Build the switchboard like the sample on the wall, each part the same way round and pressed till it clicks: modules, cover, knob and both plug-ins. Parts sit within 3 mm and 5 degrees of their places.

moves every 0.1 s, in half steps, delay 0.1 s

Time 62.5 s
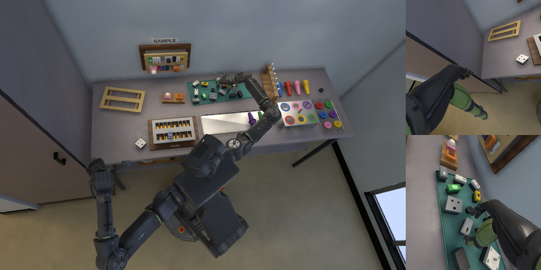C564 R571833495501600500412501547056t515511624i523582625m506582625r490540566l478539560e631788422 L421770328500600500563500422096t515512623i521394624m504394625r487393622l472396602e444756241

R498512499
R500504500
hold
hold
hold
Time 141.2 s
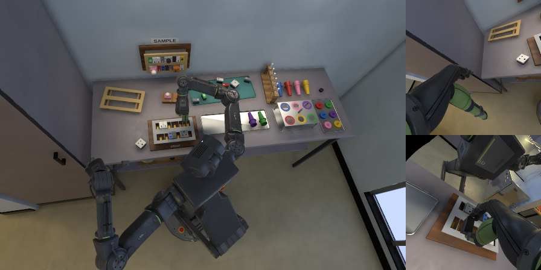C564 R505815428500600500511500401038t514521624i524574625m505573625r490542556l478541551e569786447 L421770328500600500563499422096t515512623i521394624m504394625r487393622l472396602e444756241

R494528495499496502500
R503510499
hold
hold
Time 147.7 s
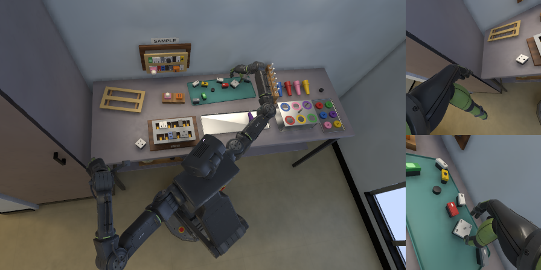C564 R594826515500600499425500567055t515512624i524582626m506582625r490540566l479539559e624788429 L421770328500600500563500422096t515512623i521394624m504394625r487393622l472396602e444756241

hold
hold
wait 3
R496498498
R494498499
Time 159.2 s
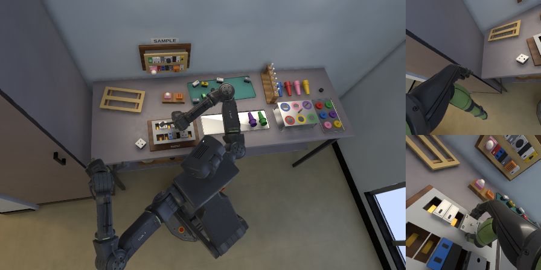C564 R494830424499600499481500598040t514518624i524573625m507573625r490543556l478542551e561767443 L421770327500600500563500422096t515512623i521394624m504394625r487393622l472396602e444756241

R502496501t500496500i500504500m500504500
R503474499t500492500i500510500m500510500r500498502l500499502e501480494
R504450505t501493500i500508500r500499504e514468494
R524444533500496500500t501497500i499504500m500504500r500497504l501498505
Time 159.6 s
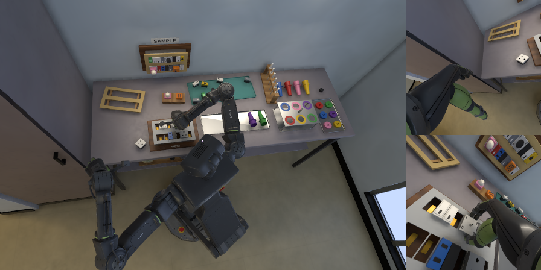C564 R494830424501600499481501598047t514514624i524576625m507577625r490543556l478542551e560766443 L421770328501600500563500422096t515512623i521394624m504394625r487393622l472396602e444756241

R546454562500494500500t501501500r500499505l501499504
R567472584500492500500t500503500i500499500r500500504l500500503
R573488594501490498500r500500504l500500503
R575498595501490498500r500500502l500500502e616530490
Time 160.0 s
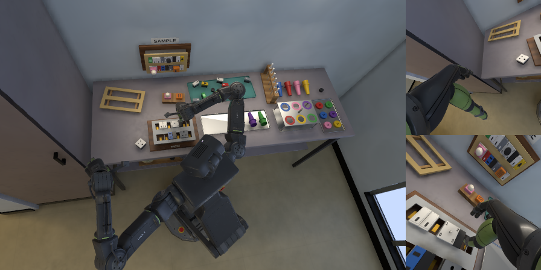C564 R503819436501600499477501597057t515510624i524582625m507583625r490541562l478540556e578764443 L421770327501600500563500422096t515512623i521394624m504394625r487393622l472396602e444756241

R574498597500492500500r500500502e611530481
R574496597500492500500r500500502l501500501e602536476
R575496595501490498500e588536474
R575498595503490499500l501499501e574530471
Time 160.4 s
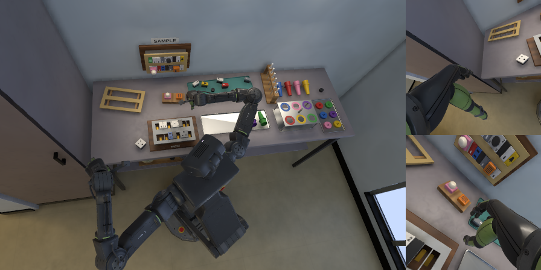C564 R518818456501600499471502596056t515512624i524582625m507583625r490541565l478540559e602771440 L421770328501600500563500422096t515512623i521394624m504394625r487393622l472396602e444756241

R573500594503490499500
R570504591501492498500
R563512582500492500500
R543530556500494500500
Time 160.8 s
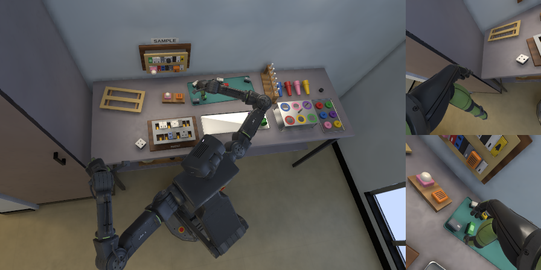C564 R532819474502600499465501594056t515512624i524582625m507583625r490540566l479539560e616778434 L421770328500600500563500422096t515512623i521394624m504394625r487393622l472396602e444756241

R523542530
R506530510
hold
hold
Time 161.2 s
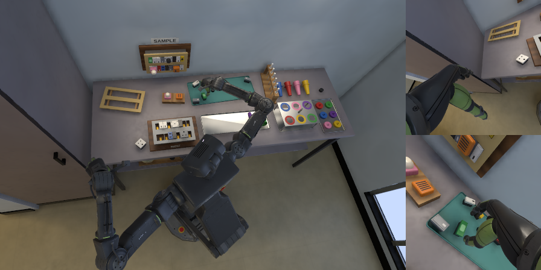C564 R540826485502600499462502592056t515512624i524582625m507583625r490540566l479539560e619781432 L421770328500600500563500422096t515512623i521394624m504394625r487393622l472396602e444756241

hold
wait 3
R498498499
hold
R498498499
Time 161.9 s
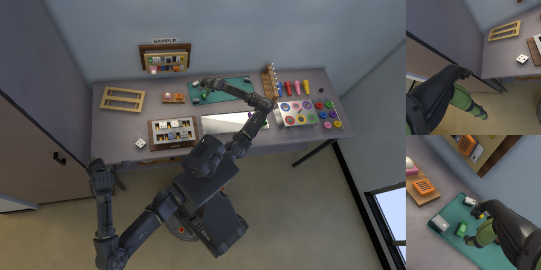C564 R540826484502600499462501592056t515512624i524582625m507583625r490540566l479539560e619781433 L421770328500600500563500422096t515512623i521394624m504394625r487393622l472396602e444756241

hold
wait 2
R501522498500498500500
R502542496502496501500
R502544496
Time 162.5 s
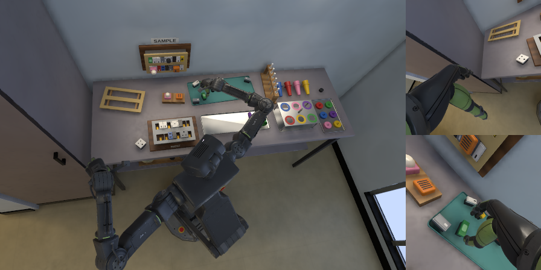C564 R540829484502600499461501592056t515512624i524582625m507583625r490540566l479539560e619782432 L421770328500600500563500422096t515512623i521394624m504394625r487393622l472396602e444756241

R501532498
R500522500
R500512500
R500506500
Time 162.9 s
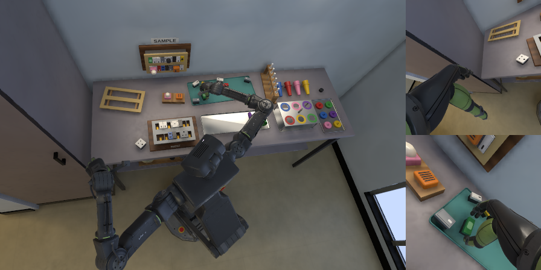C564 R540835484501600500460501592056t515512624i524582625m507583625r490540566l479539560e620784432 L421770328500600500563500422096t515512623i521394624m504394625r487393622l472396602e444756241

hold
hold
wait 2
R501498498t500512500i500488500m500488500
hold
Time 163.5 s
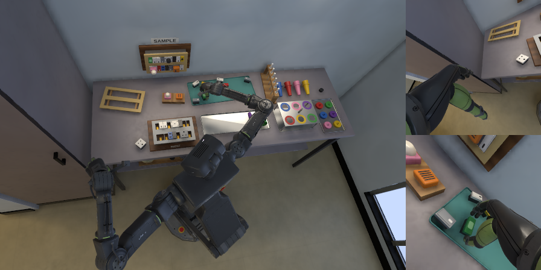C564 R540836484501600500460500592055t515512624i524581625m507582625r490540566l479539560e620784432 L421770328500600500563500422096t515512623i521394624m504394625r487393622l472396602e444756241

R501498498t500511500i500488500m500487500
Rt501507499i499496499m499497499r500500499
Rt503527493i498489497m499490496r500500497l500500498
Rt505544484i497481494m499482492
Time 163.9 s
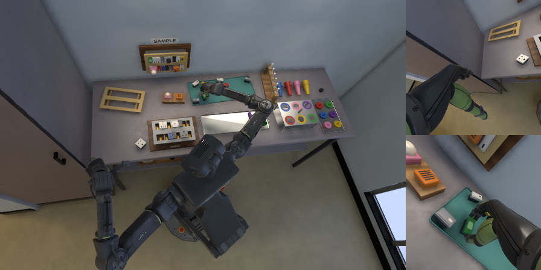C564 R540836484501600500460500592042t515517625i524573626m506574626r490540566l479539560e620784432 L421770328500600500563500422096t515512623i521394624m504394625r487393622l472396602e444756241

Rt505546481i497477493m499479491r500500497l501500497
R500494500t505547480i497473492m499476490r500500497
R499472502i498473492r500500497l501501497
R497444501t505546480r500500497
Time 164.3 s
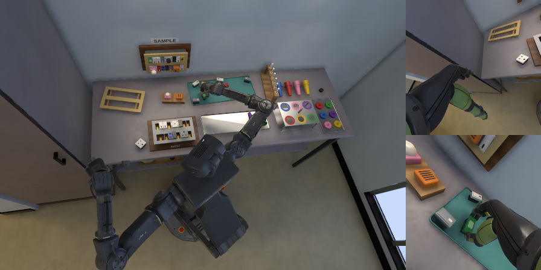C564 R540835483501600500460501592039t515520624i523574626m506574625r490540562l479539556e620784432 L421770328500600500563500422096t515512623i521394624m504394625r487393622l472396602e444756241

R489414494r500500497l500500498e488474505
R478402482499502502500r500501497l500500498
R451422456499506502500
R422456433498508499500
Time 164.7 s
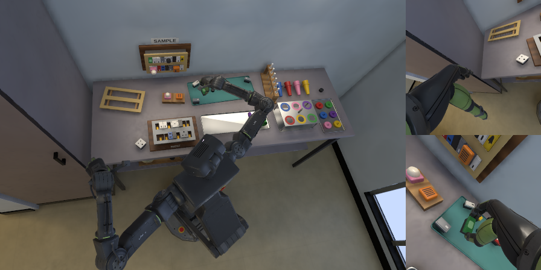C564 R538819482500600500461500592039t515520624i524574626m507574625r490540559l479540554e619780433 L421770328500600500563500422096t515512623i521394624m504394625r487393622l472396602e444756241

R408480421498508499500r500501498l500501498e432462532
R406492420500508500500e422456529
R407494418500508500500
R410494417500508500500r499502499l500501499
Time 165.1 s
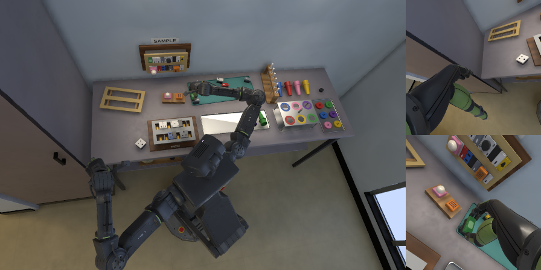C564 R518813464501600500467500594039t515520624i524574626m507574625r490542556l478541551e605771439 L421770328500600500563500422096t515512623i521394624m504394625r487393622l472396602e444756241

R408496416499508502500
R407496418499508502500e387462509
R409494419499508502500e382460497
R410494417499510502500
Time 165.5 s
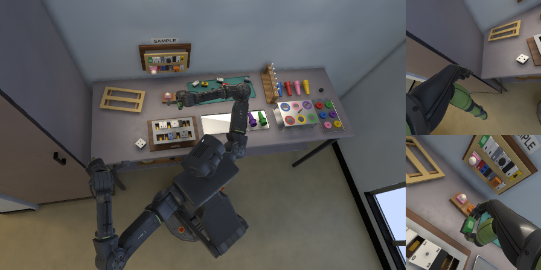C564 R498813446501600500473500596039t515520624i524574626m507574625r490543556l478542550e582764443 L421770328500600500563500422096t515512623i521394624m504394625r487393622l472396602e444756241

R412494418499510502500
R411496420497508501500
R413500421497508501500e383484462
R422510425499508502500e392490455
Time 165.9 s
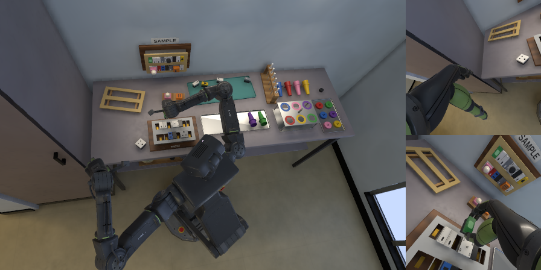C564 R478812429500600499480501598039t515520624i524574626m507574625r490543556l478542550e555758439 L421770327500600500563500422096t515512623i521394624m504394625r487393622l472396602e444756241

R447526450
R476540476
R494528495
R503510499500500500500
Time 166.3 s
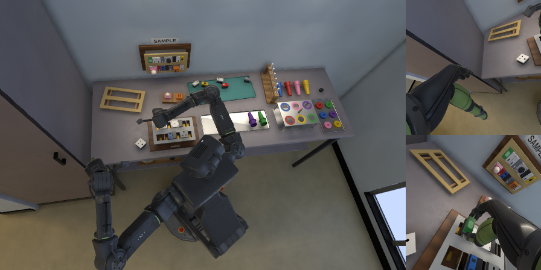C564 R468818419500600499483501599039t515520624i524574626m507574625r490543556l478542550e539759433 L421770327501600500563500422096t515512623i521394624m504394625r487393622l472396602e444756241

hold
hold
hold
R502498501
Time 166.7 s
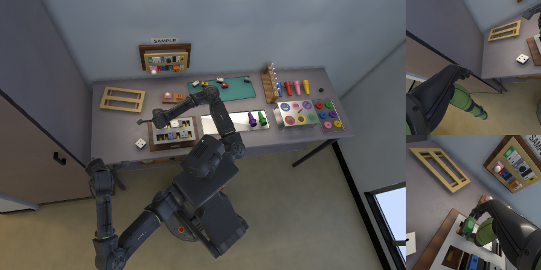C564 R468818419500600499483501599039t515520624i524574626m507574625r490543556l478542550e538760433 L421770328501600500563500422096t515512623i521394624m504394625r487393622l472396602e444756241

hold
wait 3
R504498500
hold
hold
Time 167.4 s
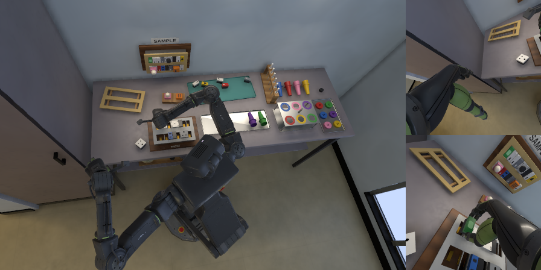C564 R468818419500600499483501599039t515520624i524574626m507574625r490543556l478542550e538760433 L421770328501600500563500422096t515512623i521394624m504394625r487393622l472396602e444756241

R504498502
hold
hold
R501500498
R499502497501502498500
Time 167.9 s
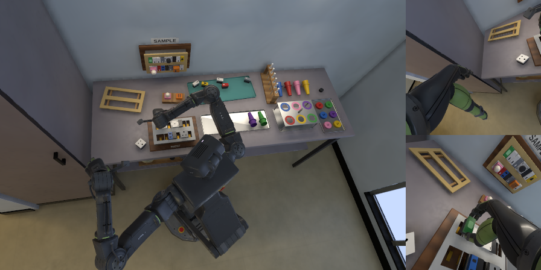C564 R468818420500600499483501599039t515520624i524574626m507574625r490543556l478542550e539760433 L421770328501600500563500422096t515512623i521394624m504394625r487393622l472396602e444756241

R498502499
R500502500
R502506501
R503514499
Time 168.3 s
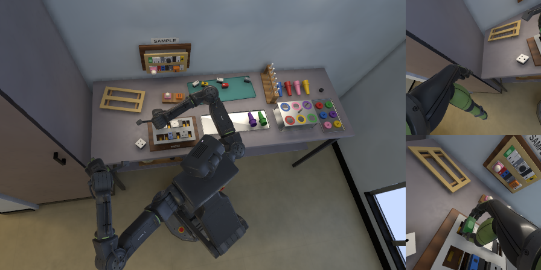C564 R468819419501600500484500599039t515520624i524574626m507574625r490543556l478542550e537760432 L421770327501600500563500422096t515512623i521394624m504394625r487393622l472396602e444756241

R503518499
R502518501
R502516501
R503518499
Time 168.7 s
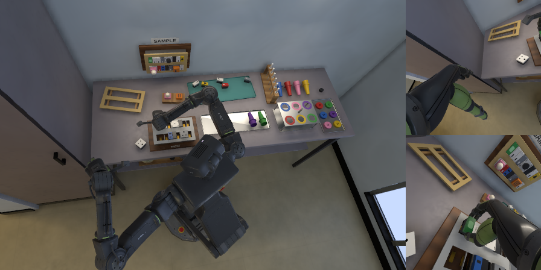C564 R468823419501600500484500599039t515520624i524574626m507574625r490543556l478542550e537762433 L421770328501600500563500422096t515512623i521394624m504394625r487393622l472396602e444756241

R503518499
R502518501
R502516501
R502520501
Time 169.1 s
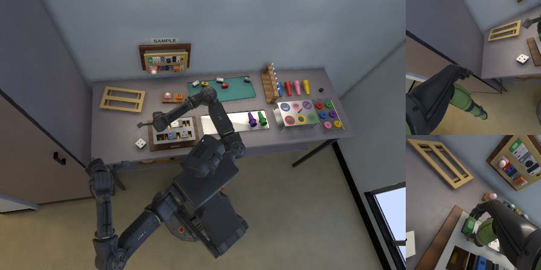C564 R468827419501600500484500599039t514519624i524573626m507574625r490543556l478542550e536764433 L421770327501600500563500422096t515512623i521394624m504394625r487393622l472396602e444756241

R502522501
R502524501
R502530501e494506499
R502534501e495512502
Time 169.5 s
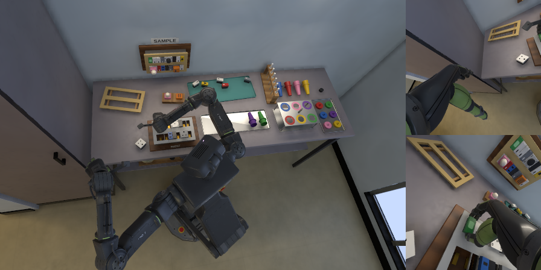C564 R468830419500600500484500599039t514519624i524573625m507574625r490543556l478542550e535766434 L421770327500600500563500422096t515512623i521394624m504394625r487393622l472396602e444756241

R502524501e496512503
Re496508500
hold
hold
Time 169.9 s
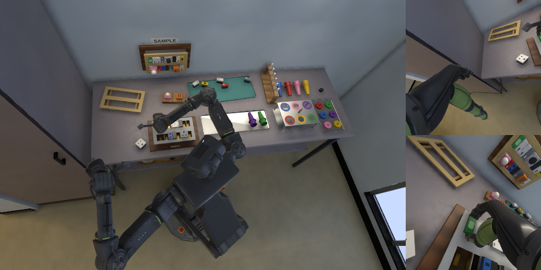C564 R468831419500600500484500599039t513519624i524573625m507573625r490543556l478542550e535766434 L421770327500600500563500422096t515512623i521394624m504394625r487393622l472396602e444756241

R502512501t505537488i497481495m499482494
R502500501t501513498i499493499m500493499
R501498503t500499500i500501500m500501500
R502496501t500497500i501503500m500503500
R503474499t500496500i501505500m500505500
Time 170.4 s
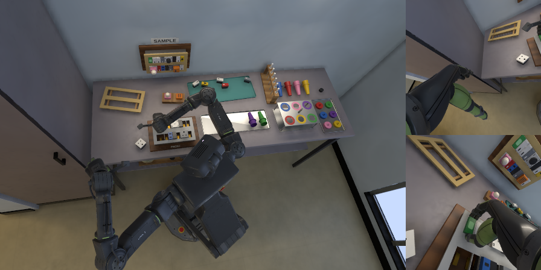C564 R468830419501600499484501599042t513517624i524573626m507574625r490543556l478542550e535765433 L421770328501600500563499422096t515512623i521394624m504394625r487393622l472396602e444756241

R498452495500496500500t501492500i500510500m500511500r500498504l500499504
R478446473500476500500t502494500i499506500m500507500l500499503
R454456445500454500500t502498500m500502500r500498507l501498505
R438476425500438500500t501501500r500500504l501499502e469490477
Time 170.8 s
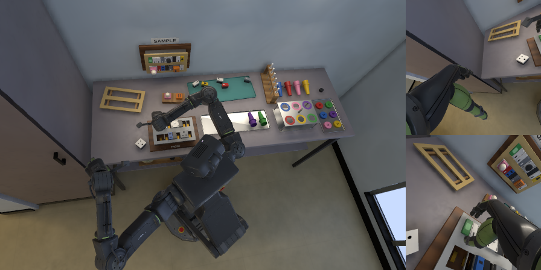C564 R467824418501600499481501598056t513511624i524581626m507583625r490542558l478541553e535762432 L421770328501600500563500422096t515512623i521394624m504394625r487393622l472396602e444756241

R431496417500432500500t501502500r500500504l501498503e463502476
R429510416499430502500l501499503e460514477
R436520424499436502500r500500502
R459532449499458502500r500500502
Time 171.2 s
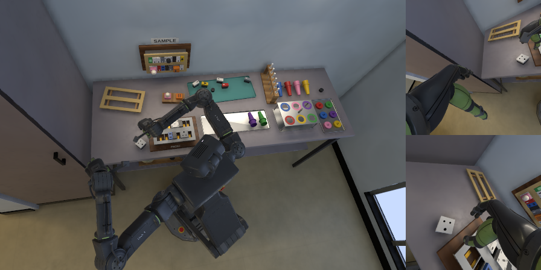C564 R451821400502600500434501575056t515511624i524582626m507582625r490541564l479539557e528762427 L421770327501600500563500422096t515512623i521394624m504394625r487393622l472396602e444756241

R482542475499478502500l500500501
R496530491r500499501
R501510498
hold
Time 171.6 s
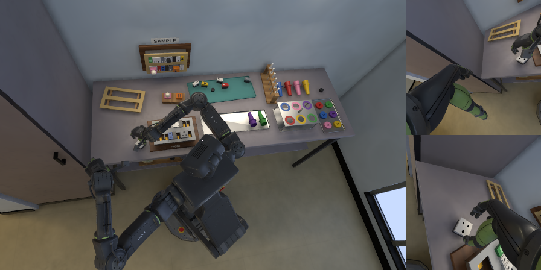C564 R445828392501600500420501559056t515511624i524582626m507582625r490541566l479539559e523767426 L421770327501600500563500422096t515512623i521394624m504394625r487393622l472396602e444756241

R502498501500500500500
hold
hold
R504514500
R504528500502502501500
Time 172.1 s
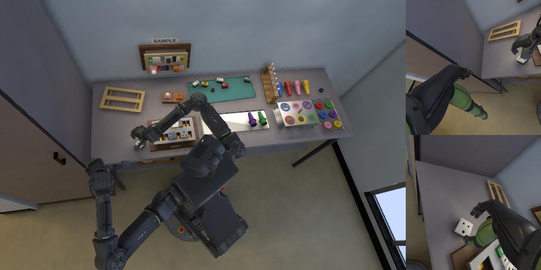C564 R444828392501600500420501559056t515511624i524582626m507582625r490540566l478538559e523767426 L421770327501600500563500422096t515512623i521394624m504394625r487393622l472396602e444756241

R504532502
R502530501
R503522499
R503512499
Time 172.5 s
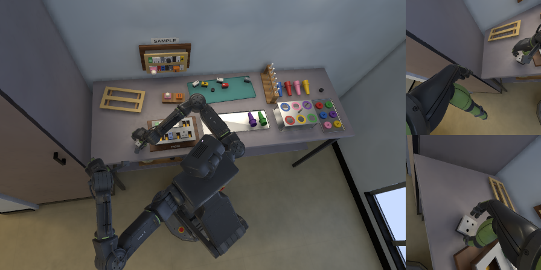C564 R445835392501600500420501560056t515511624i524582626m507582625r490540566l478538559e522771426 L421770328501600500563500422096t515512623i521394624m504394625r487393622l472396602e444756241

R504504502
hold
hold
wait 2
R503500499t500512500i500488500m500488500
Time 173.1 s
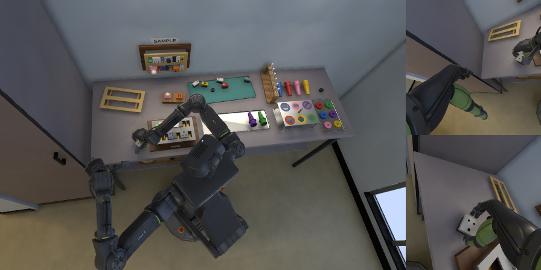C564 R445837393501600500420501560056t515511624i524582626m507582625r490540566l478538559e522772426 L421770328501600500563500422096t515512623i521394624m504394625r487393622l472396602e444756241

R505500498
Rt500511500i500488500m500487500
Rt500506499i500497499m499497499
Rt502522495i499491497m499492496r500501498l500501498
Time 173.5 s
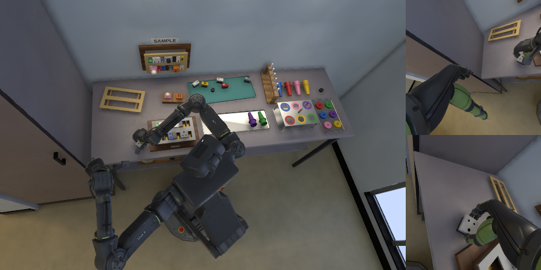C564 R445837392501600501420500560042t515516625i524573626m507573627r490540566l478538559e522772426 L421770328501600500563500422096t515512623i521394624m504394625r487393622l472396602e444756241

Rt503536489i498485496m499486494r500500497l501501497
Rt504538487i498482495m499483493r500500497
R502494501t503538487i498479495m499480493r500500497l501501498e497490494
R500470500r500500497l501501498
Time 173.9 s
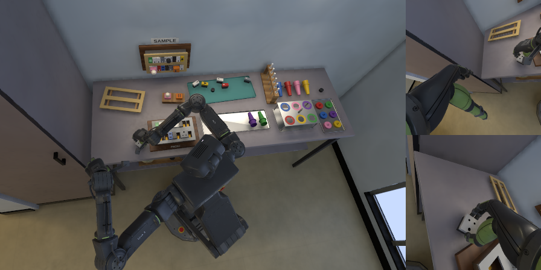C564 R445837392501600500420501560040t515519624i524574625m506574625r490540563l479539556e522772426 L421770328501600500563500422096t515512623i521394624m504394625r487393622l472396602e444756241

R500440500r500500497l500500498
R504410502500492500500r500500497l500500498
R510396503500480500500
R521420507500458500500r500501497l500501498e548470525
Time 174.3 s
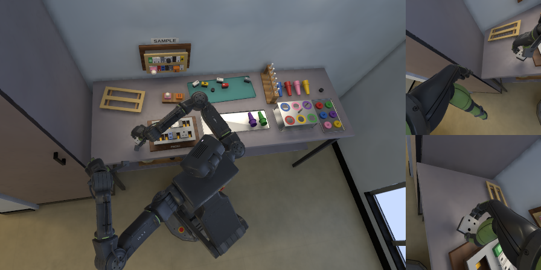C564 R445826392501600501419501558040t515519625i524574625m506574625r490540560l479540554e524766426 L421770327501600500563500422096t515512623i521394624m504394625r487393622l472396602e444756241

R531460509500438500500e559500542
R534484513500428500500e563522548
R532492512498424499500r500501499l500501499e557532543
R533496510500424500500
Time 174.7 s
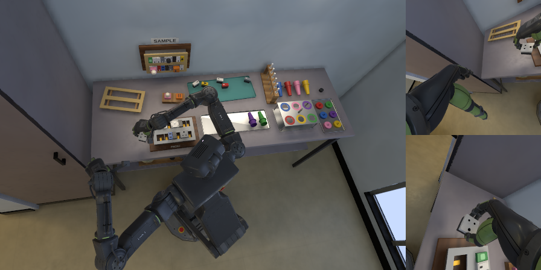C564 R450815394501600501402501521040t515519625i524573625m506574625r490541557l478541552e536764434 L421770328500600500563500422096t515512623i521394624m504394625r487393622l472396602e444756241

R534496509500426500500
R534496509500426500500r500501499
R533494510500426500500
R532494512500424500500
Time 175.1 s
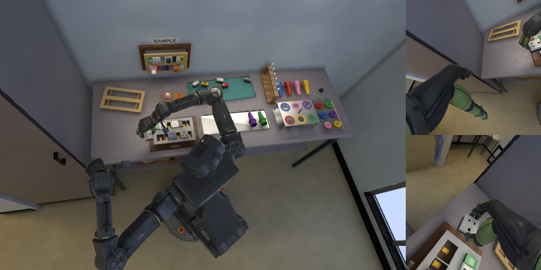C564 R458814396500600500408500460040t515519625i524573625m506574625r490542556l478542551e545773440 L421770327501600500563500422096t515512623i521394624m504394625r487393622l472396602e444756241

R533496510500424500500
R534496509500424500500
R534496509500424500500e479522493
R534496509500426500500e472510490
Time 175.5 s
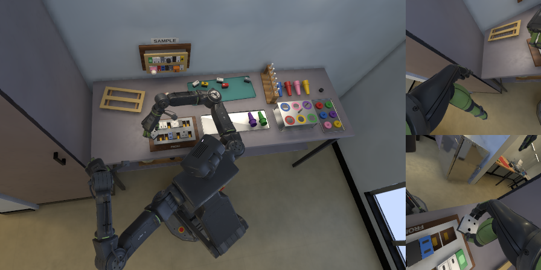C564 R464813398500600500444500417040t515519625i524573625m506574625r490543556l478542551e545782442 L421770328501600500563500422096t515512623i521394624m504394625r487393622l472396602e444756241

R534498509501426498500e471508487
R534504509501426498500e465508484
R531514509500430500500e465510484
R524526506500446500500
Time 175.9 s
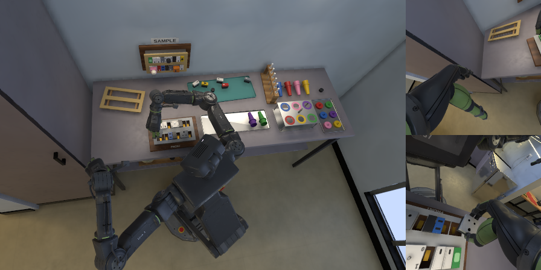C564 R471813400500600499495499400040t515519625i524573625m506574625r490543556l478542551e539785439 L421770328501600500563500422096t515512623i521394624m504394625r487393622l472396602e444756241

R516536504502466501500
R510526503503484499500
hold
R503498499500500500500
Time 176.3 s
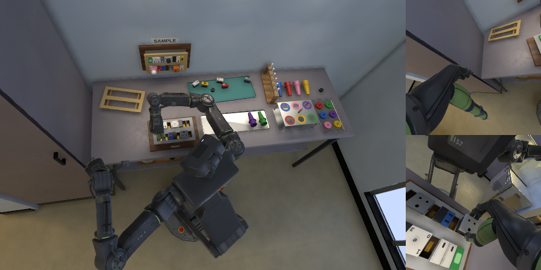C564 R474819401500600500518500402040t515519625i524573625m506574625r490543556l478542551e536788438 L421770328501600500563499422096t515512623i521394624m504394625r487393622l472396602e444756241

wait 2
R497502496501500498500
R494506495504500497500
R496504495
R499502497
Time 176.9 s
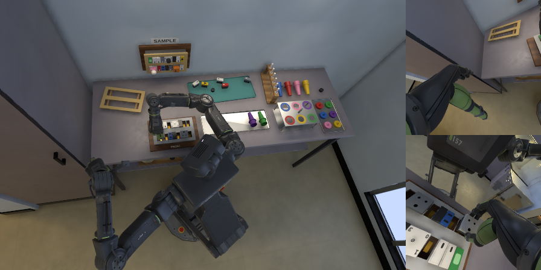C564 R473820400502600501518500402040t515519625i524573625m506574625r490543556l478542551e534788437 L421770328501600500563500422096t515512623i521394624m504394625r487393622l472396602e444756241

R503508499
R504514500
R502510501
hold
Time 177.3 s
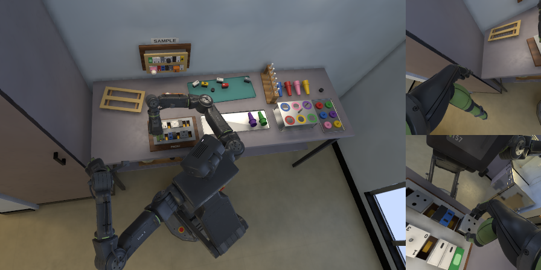C564 R473822400502600501518501402040t515519625i524573625m506574625r490543556l478542551e534789437 L421770328501600500563500422096t515512623i521394624m504394625r487393622l472396602e444756241

hold
hold
R504498500t504539486i497479494m500481494
hold
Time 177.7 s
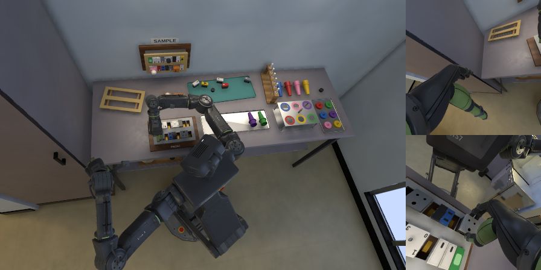C564 R472823400502600501518501402040t515519625i524573625m506574625r490543556l478542551e534790437 L421770328501600500563499422096t515512623i521394624m504394625r487393622l472396602e444756241

hold
hold
R503500499500498500500
R503502499
